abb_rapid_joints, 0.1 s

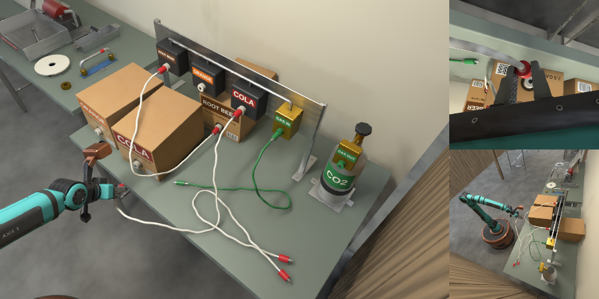R joints -20 -12 132 -13 20 -8, 597 174 832, 64 14 -76, -52 81 -28, 21. Base. Camera 434 -511 1800, 45 44 -78, 71 -70 1
MoveAbsJ [-19.8,-12.2,131.7,-13.3,20.4,-7.8], vmax, fine, tool0;
g_MoveTo 20.7;
Set_base [0.0,0.0,0.0];

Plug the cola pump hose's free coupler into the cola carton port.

MoveAbsJ [-22.8,-9.9,132.7,-35.9,15.3,24.6], vmax, fine, tool0;
g_MoveTo 0.0;
Set_base [-0.1,0.0,0.0];
